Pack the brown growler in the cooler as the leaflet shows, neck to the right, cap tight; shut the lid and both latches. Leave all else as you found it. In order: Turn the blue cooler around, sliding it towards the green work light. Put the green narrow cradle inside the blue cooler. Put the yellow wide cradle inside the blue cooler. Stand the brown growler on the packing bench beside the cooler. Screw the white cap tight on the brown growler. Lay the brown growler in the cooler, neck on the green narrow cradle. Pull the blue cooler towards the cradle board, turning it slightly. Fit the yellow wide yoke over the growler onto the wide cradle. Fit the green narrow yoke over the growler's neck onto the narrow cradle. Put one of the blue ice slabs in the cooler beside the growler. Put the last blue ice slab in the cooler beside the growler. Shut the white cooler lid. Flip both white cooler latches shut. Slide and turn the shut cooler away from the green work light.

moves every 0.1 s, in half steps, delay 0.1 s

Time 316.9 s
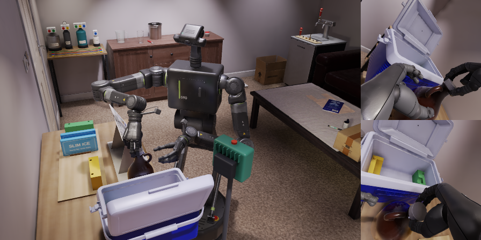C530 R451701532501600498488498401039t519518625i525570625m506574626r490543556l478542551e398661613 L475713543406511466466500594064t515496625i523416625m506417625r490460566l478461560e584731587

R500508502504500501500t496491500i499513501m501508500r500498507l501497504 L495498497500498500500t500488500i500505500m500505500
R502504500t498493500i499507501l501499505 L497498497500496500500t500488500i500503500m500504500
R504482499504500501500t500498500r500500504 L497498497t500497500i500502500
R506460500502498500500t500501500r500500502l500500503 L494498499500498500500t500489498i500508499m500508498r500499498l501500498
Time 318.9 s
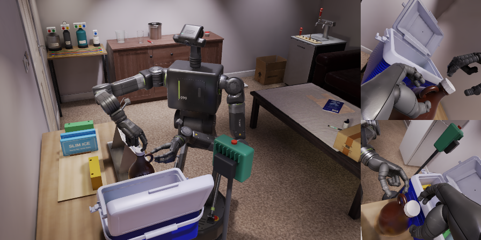C530 R451694532501600500595500467056t515511624i524582626m507583626r490540566l478539559e403664605 L471713541408511462462500593040t515480624i523426625m506425625r490459566l479461560e579733587

R502498500500450500500
R502498500500460502500
R503498503500476502500
hold
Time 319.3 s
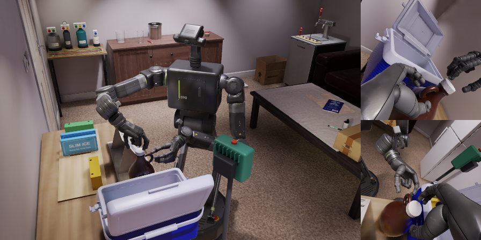C530 R451694531500600500600500500056t515511624i524582626m507583626r490540566l478539559e408663599 L471713541408511462462500593040t515480624i523426625m506425625r490459566l479461560e579732588

hold
L502498500
hold
R504500501t500501501m500499500 Lt500494500i500504500m500505500
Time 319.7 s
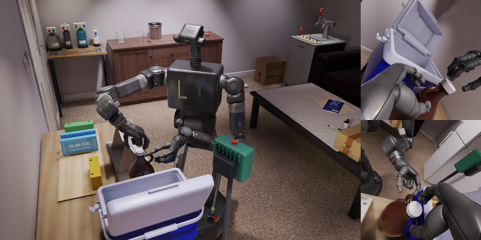C530 R451694532500600500600500501056t515511624i524582626m507583626r490540566l478539559e408663599 L471713541408511462462500593040t515480624i523426625m506425625r490459566l479461560e579732588

R510502500t500507500i500497499m500497499 L499498498
R518502502t500502500i500498500m500497500 L497498495i500504500m500505500
R522504503t500504500i500498500m500497500 L495496495t500497500i500504500m500504500
R519508505t500499500i500499500m500499500 L495496495t500495499i500502500l500500499
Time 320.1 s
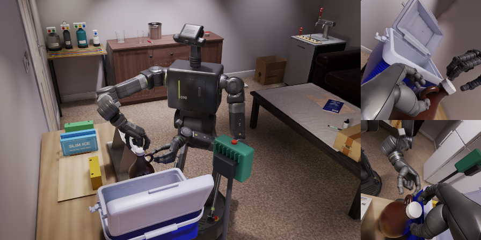C530 R453694532500600500600500501050t515515624i524580625m506580625r490540566l478539559e409664599 L470713540408511462462500593029t515475624i523430625m506431625r490459566l479461560e579732587

R512514503 L493496496t500499500l501500500
R505520503 L493498496t500497500i500501500m500502500
R503522503 L495498497t500502500m500499500l500500501
R501522502 L497498497m500499500e494498490
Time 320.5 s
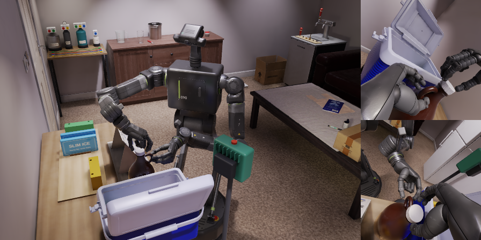C530 R455698532500600500600500501050t515514624i524579625m506579625r490540566l478539559e409666599 L469713539408511462462500593024t515472624i523432625m506434625r490459566l479461560e577732587

R502516500e497502503 L496496499m500499500
R502512500
hold
Ll500500499
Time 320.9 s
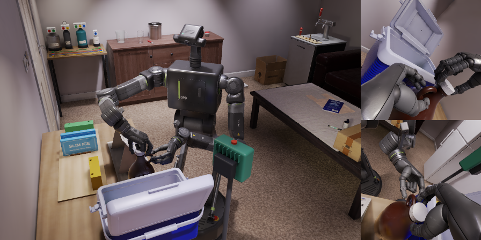C530 R455702532500600500600500501050t515514624i524579625m506579625r490540566l478539559e408666600 L468713538408511462462500593026t515474624i523433625m506432625r490459566l479461560e576732585

hold
hold
Rt500505500i500495500m500495500 Lt500496500i500504500m500505500
Rt500511500i500489500m500489500
Rt500512500i500488500m500488500 Li500504500m500505500
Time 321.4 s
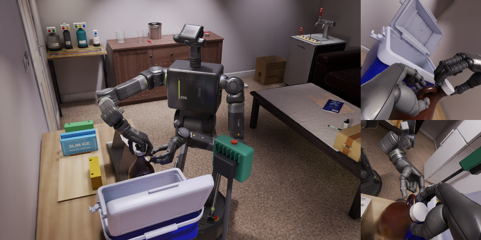C530 R455702532500600500600500501037t515520625i524572625m506572625r490540566l478539559e408666600 L468713538408511462462500593019t515471624i523436625m506437625r490459566l478461559e576732586

Rt500507500i500490500m500490500 Lt500497500i500504500m500505500
Rt501508498i500498499m500499499 Lt500497500i500504500m500505500
R501498502t502521494i499493497m499494496r500500497l501500498 Li500504500m500505500
Rt503533489i498488496m499489494 Lt499497500i500505500m500500499
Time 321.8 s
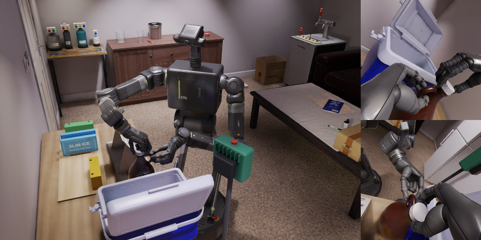C530 R455702532500600500600500501034t515522624i524571625m506571625r490540564l479539558e408666600 L468713538408511462462500592013t516468624i524440625m506441626r490459566l478461559e576732585

Rm499487495r500500497l501500497 L500498502t499497500i501500500m500499499
Rt503529491i498485497m500486496r500500497 Lt500497501i500499500
Rt504531490i498483496m500484495l501500498 Lt500496500
Rr500500497l500500498 Lt500496500
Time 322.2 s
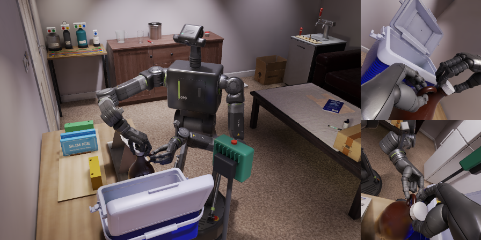C530 R455702532500600500600500501033t514522624i524571625m506570625r490540561l479540556e408666600 L468713538408511462462500593011t515465625i524439626m507439625r490459566l478461559e576732585

Rt504532489l500500498 Lt500494500
Rm500485495r500501497l500500498 Lt501489496i499507498m499505498r500500499
Lt503478490i498513495m499511495r500500497l501500497
Rt505532489r500501498l500501498 Lt504470484i497517493m499515493
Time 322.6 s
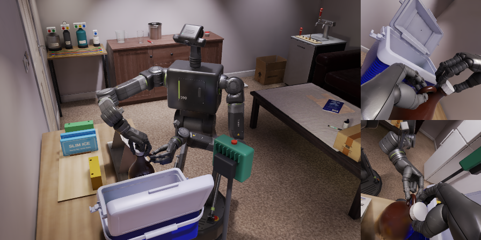C530 R455702532500600500600500501033t514522624i524571625m506570625r490541558l479540553e408666600 L467713538408511462462500593006t515461624i524440625m506440624r490459564l479461558e576732586

Lr500500497
Rr500501498 Lt503472486r500500497l501499498
Ll501499498
Rr499501499l500501499 Lr500500497l500499498
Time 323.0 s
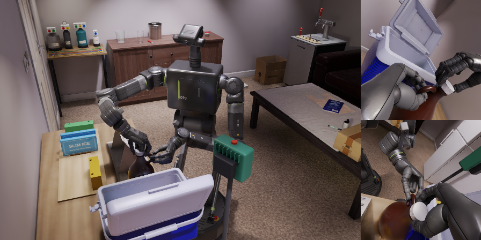C530 R455701532500600500600500501033t515522624i524571625m506570625r490542557l478541552e408666600 L467713538408511462462500593005t515461623i523441625m506440624r490459561l479460555e576732585

hold
Lr500499497l500500498
hold
R503500503500508500500 Lm499514493r500499498l500499498
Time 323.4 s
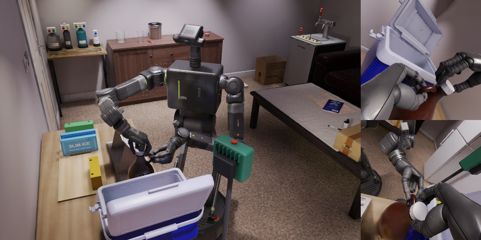C530 R455701532500600500600500501033t515522624i524571625m506570625r490542556l478542551e408666600 L467713538408511462462500593005t515461623i523441625m506440624r490459558l479460553e576732585

R503500503500520500500
R503500503500530500500 Lr499499498
R503500503500532500500
R504500501500534500500
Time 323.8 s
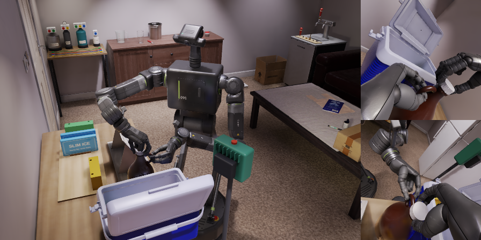C530 R455701532500600500599500484033t515522624i524571625m506570625r490542556l478542551e405667603 L467713538408510462462500593005t515461623i523441625m505440624r490458556l478459552e576732585

R504500501500534500500
R504500501500534500500
R503500503498534500500
R503502503498534500500
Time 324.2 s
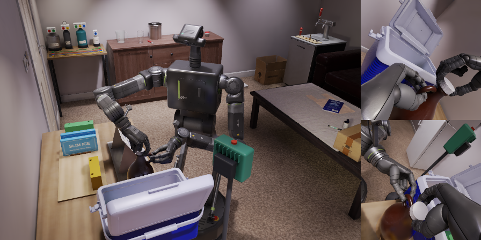C530 R455701532500600500592500461033t515523624i524571625m506570625r490542556l478542551e402667608 L467713538408510462462500593005t515461623i523441625m505440625r490458556l478459552e576731585

R503502503500534500500e484492521
R504502501500534500500
R504502501500534500500
R502502500500534500500
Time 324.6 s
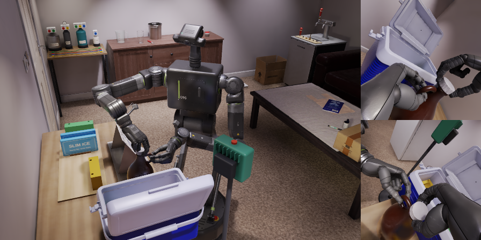C530 R455701532500600500581500441033t515523624i524571625m506570625r490542556l478542551e399665611 L467713538408510462462500592005t515461623i523441625m505440625r490458556l478459552e576731585

R502502500500534500500
R501502502500532500500
R503502503500532500500
R503502503500534500500
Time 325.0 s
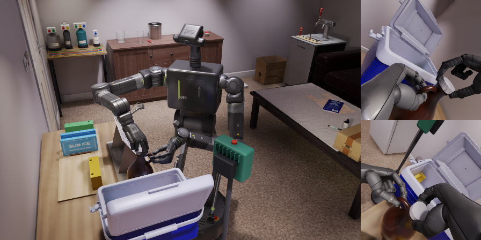C530 R455701532500600500563500422033t515522624i524571625m506570625r490542556l478542551e397664614 L467713538408510462462500592005t515461623i523441625m505440625r490458556l478459552e576731585

R504502501500534500500 Lt503473487m500515492r500499500l500499499
R502502500500534500500
R502502500500534500500e497490503
R501502502500534500500
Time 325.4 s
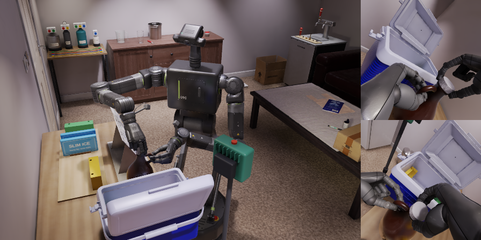C530 R455701532501600500546499411033t513523624i525571625m506570625r490542556l478542551e396663615 L467713537408511462462500592005t515461623i523441625m507440625r490457556l478458551e576731585

R501502502500534502500
R502502500501536502500t508532489i497483495r500501499
R502502500502536500500
R502502500500532500500
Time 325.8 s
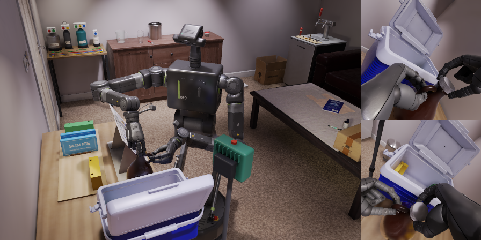C530 R455701532500600500524500403032t511523624i525570625m507570625r490543556l478542551e397662614 L467713537408511462462500592005t515460623i523441625m507440625r490457556l478458551e575731585

R502502500500522500500t512532489
R500502500500516502500
R500502500501514502500
R500502500502514500500t514533489m499486495
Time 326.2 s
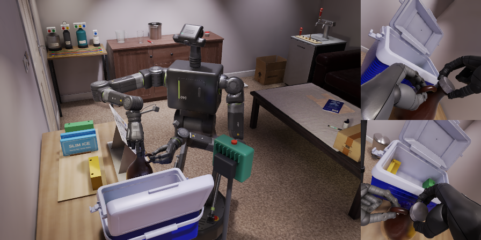C530 R455701532500600500512500401032t510522624i525569625m507569625r490543556l478542551e397661613 L467713537408511462462500592005t515460623i523441625m507440625r490457556l478458551e575731585

R504498501500496500500 L504498501
hold
Rt515533488i496484495
hold
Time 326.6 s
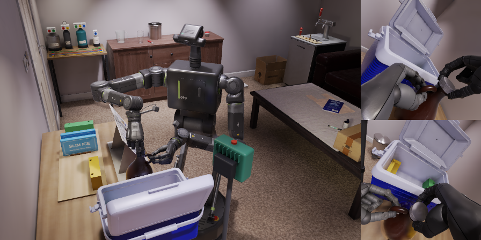C530 R455701532500600499516499401032t513522624i525570625m506569624r490543556l478542551e397662614 L467713537408511462462500592004t515460623i523441625m507440625r490457556l478458551e575731585

hold
R504498501500512500500 Lt502475488m498516492
R504498501500522500500
R504498501500528500500
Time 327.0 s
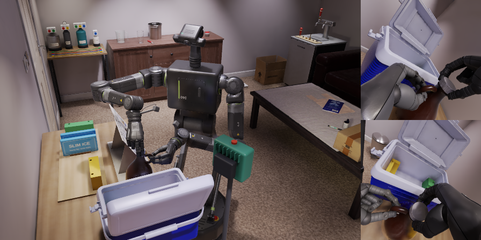C530 R455701532500600499510499400033t514521624i524570625m506569624r490543556l478542551e398662613 L467713537408511462462500592004t515460623i523441625m506439625r490457556l478458551e575731585

R504498501500526500500
R504498501500518500500
R502498499
Lm500517491
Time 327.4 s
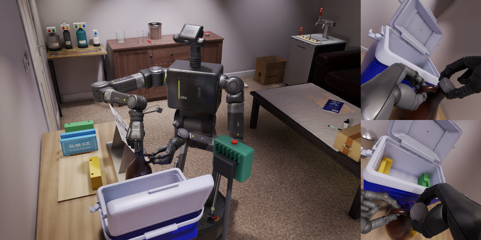C530 R455701532501600499499500400033t516521624i524569625m506569624r490543556l478542551e398662612 L467713536408511462462500592004t514459623i523441625m506439625r490457556l478458551e575731585

hold
hold
R502498500500512500500
R502498500500520500500
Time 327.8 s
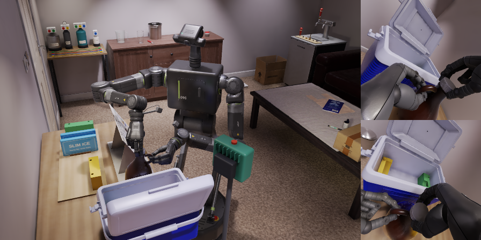C530 R455701532501600500497500400033t515521624i524569625m506569624r490543556l478542551e399662611 L467713536408511462462500592004t515459623i523441625m509440625r490457556l478458551e575731585

R502498499500522500500
R502498499500520502500 Lm496518490
R502498499498516501500
hold
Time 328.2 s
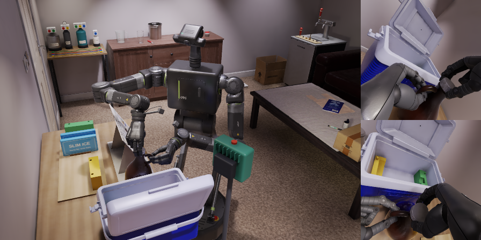C530 R455701532500600499486499401033t515521624i524568624m506569624r490543556l478542551e400662610 L467713536408511462462500592004t515459623i523441625m507439625r490457556l478458551e575731585

hold
hold
R500498498502512500500
R500498498502522500500
R502498499500526500500
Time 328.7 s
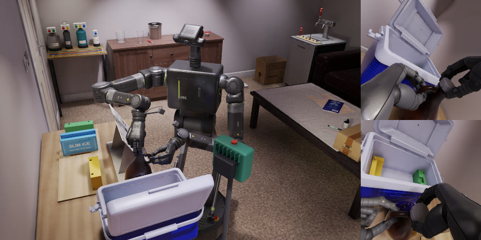C530 R455701532500600500479500402033t514521624i524568624m506569624r490543556l478542551e401661608 L467713536408511462462500592004t514459623i523441625m507439625r490457556l478458551e575731585

R502498499500526500500 Lt503476489
R502498500500518500500e509492488
R500498500 L506496510
Ri497487497m500488496
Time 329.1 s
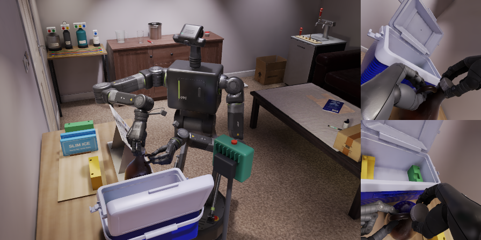C530 R455701532500600499470500405033t513520624i524568624m506569624r490543556l478542551e402660607 L467713536408511462462500592004t514459623i523441625m507439625r490457556l478458551e575731585

hold
hold
R500498498500512500500
R500498498500520500500
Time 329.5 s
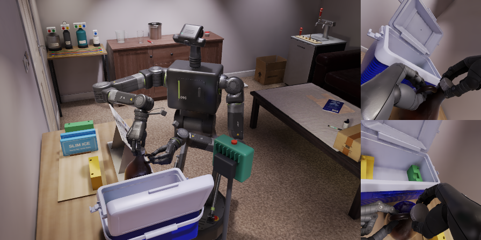C530 R455701532500600499468499405033t513520624i524568625m506569624r490543556l478542551e402660606 L466713536408511462462500592004t514459623i523441625m507439625r490457556l478458551e575731585

R502498499500524500500
R502498499500524500500
R500498498
R500498498500510500500t516535488 Lt503478490m498519489
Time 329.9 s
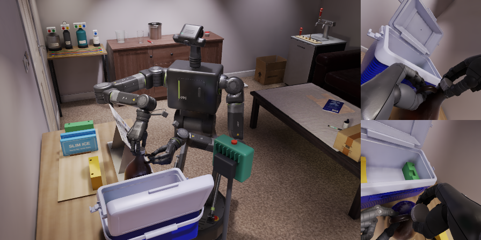C530 R455701532501600499457500410033t511520624i523567625m506569624r490543556l478542551e404661604 L466713536408511462462500593004t514459623i523440625m507439625r490457556l478458551e575731585

hold
hold
hold
R504498501500500500500t518536488i497489497
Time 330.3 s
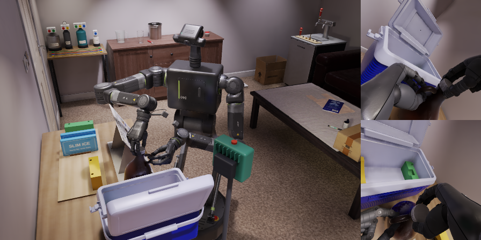C530 R455701533500600499457500410033t511520624i523567625m506569624r490543556l478542551e404661604 L466713536408510462462501593004t513459623i523441625m500440625r490457556l478458551e575731585

hold
hold
hold
hold
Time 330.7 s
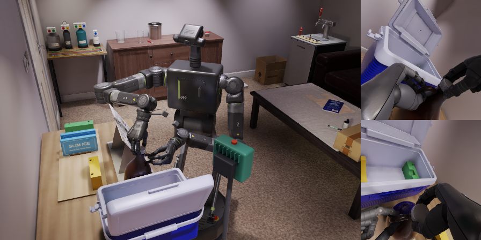C530 R456701533500600500458500409033t513520624i523567625m506569624r490543556l478542551e404661604 L467713536408510462462501592004t513459623i523441625m500440625r490457556l478458551e575731585

R500498494500498500500t512526494i498492498m500492498
R500498494500490500500t504508499i499498499m500497499
R500498494498484500500t499500500i500501500m500501500
R501498496498482500500t499500499i500502500m500502500
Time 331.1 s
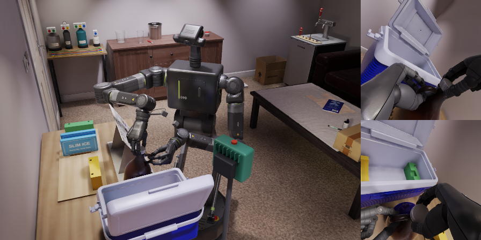C530 R455701532501600500465500406036t513516625i522567625m506568624r490543556l478542551e403661606 L466713537408510462462500593004t514460623i523442625m500440624r490457556l478458551e575731585

R500498498498484500500t500500499i500503500m500504500 Lt502477489
R502496500500488500500t501500499i500503500m500504500
R502490500t501497500i500506501m500507501r500499502l500499501
R502482500t501494500i501510501m500510501r500498504l501498503 Lt502474488i499512495
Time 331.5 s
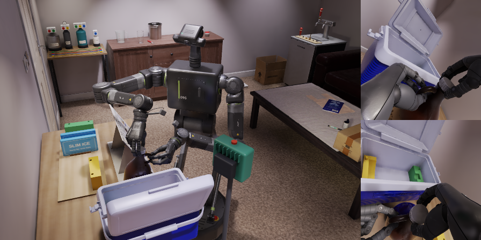C530 R455701532501600500474500404043t514514624i523572625m506573624r490543556l478541551e401661607 L466713537408510462462500593004t513462624i522443624m500442624r490457556l478458551e575731585

R504472501m500507501r500498507l501498505
R504466501t501498500i501506500m500504500
R504464501t501502500
R503466503m500501500r500500502l500500502
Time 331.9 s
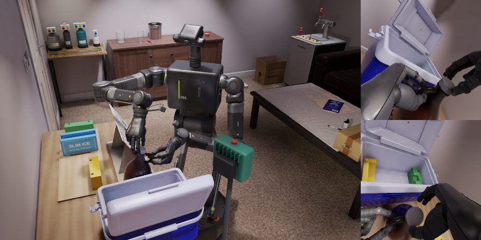C530 R455695532501600499473500404055t515510624i524581626m506581625r490541562l479539556e402658607 L466713537408511462462500593004t513461624i523443624m500442624r490457556l478458551e575731585

R503478503r500500502
Rr500500502l500500502
Rr500500502
Rl501500502 Lt501474488m505517490
Rr500500501
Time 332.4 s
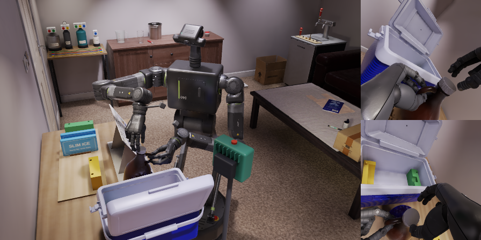C530 R455692532501600500473500404054t515512624i524581626m506581625r490541565l479539559e402657607 L466713537408511462462500593004t513461624i523444624m500442623r490457556l478458551e575731585

hold
hold
R506496501 Li497512495m505518489
hold
hold
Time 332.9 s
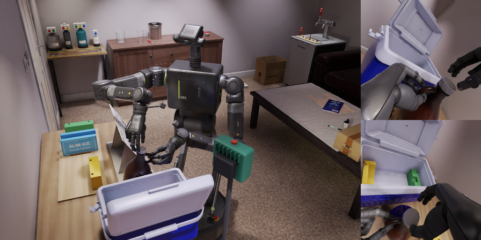C530 R455692532501600500473500404054t515512624i524581626m506581625r490541566l479539560e402657607 L466713537408511462462500593003t513461623i522443624m504442624r490457556l478458551e575731585

Li499513495m501515491
hold
Lm499514492
L504496501m497512494
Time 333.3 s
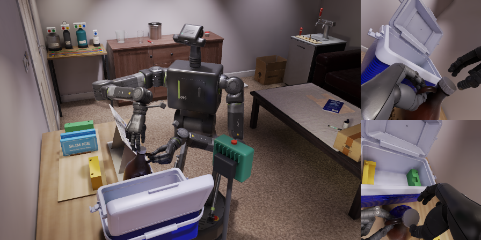C530 R455692532501600500473500404054t515512624i524581626m506581625r490541566l479539560e402657607 L466713537408511463462500593003t513461623i523444624m509443623r490457556l478458551e575731585

hold
hold
Lm498514492
Lt502477490i498511495m499513493
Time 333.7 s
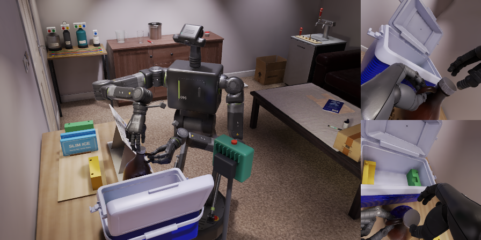C530 R455692532501600500473500404054t515512624i524581626m506581625r490541566l479539560e402657607 L466713537408511463462500593003t513461623i523444624m506442624r490457556l478458551e575731585

Lt501489496i499505498m500506497
Lt501500500i500499500m501500500
Lt500501500i500499500m500499500
Lt500501500i500499500m500498500
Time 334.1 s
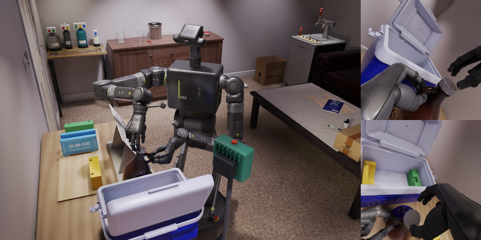C530 R455692532501600500473500404054t515512624i524581626m506581625r490541566l479539560e402657607 L466713537408511463462500593008t513464624i523442625m507441624r490457556l478458551e575731585

Lt500500499i500499499m500498499
Lt500501499i500497500m500496500
Lt501511500i500490501m500490501r500502503l501502502
Lt501517501i500484501m500485501r500503504l501503504
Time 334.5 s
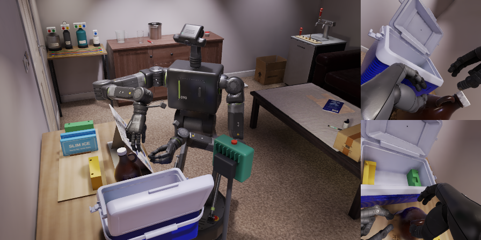C530 R456692532501600500473500404054t515512624i524581626m506581625r490541566l479539560e402657607 L467713537408511462462500593015t513467624i523437625m507436624r490458557l478458551e575731585

Lt501518501i500483501m500484501r500502506l500501504
Li500489500m499490500l500501503
L501498502t501507500
Lr500500502l500500502
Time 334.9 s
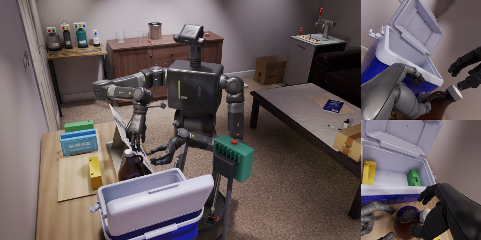C530 R455692532501600500473500404054t515512624i524581626m506581625r490541566l479539560e402657607 L467713537408511462462500593049t515485624i523421625m506420625r490460562l478461556e575731585

Lr500500502l500500502
Lr500500502
L502498500r500500502l501500502
Lr500500502
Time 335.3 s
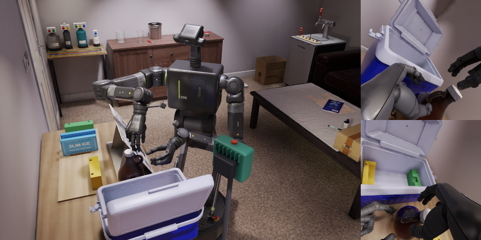C530 R455692532501600500473500404054t515512624i524581626m506581625r490541566l479539560e402657607 L466713537408511462462500593050t515486624i523421625m506420625r490460565l478461558e575731585

L510498502
L521496507l500501501
L532496512
L537498516
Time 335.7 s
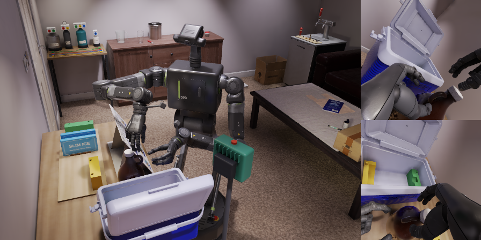C530 R455692532501600500473500404054t515512624i524581626m506581625r490541566l479539560e402657607 L470713538408511462462500593050t515486624i523421625m506420625r490460566l478461559e578732586

L550492521
L565480527e558496508
L577466521500498502500e567490502
L580456510499498504500e568482499
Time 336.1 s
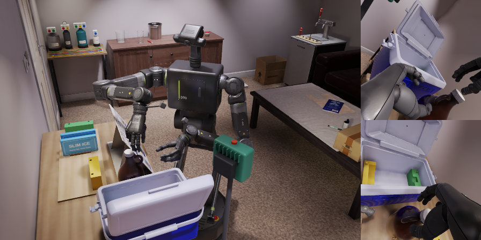C530 R455692532501600500473500404054t515512624i524581626m506581625r490541566l479539560e402657607 L482710543408510462462500592050t515486624i523421625m506420625r490460566l478461560e589731588

L576444484496498507500e565474487
L571432456495498511500e560466474
L567420436495496513500e552460464
L564418432494496515500e545462468
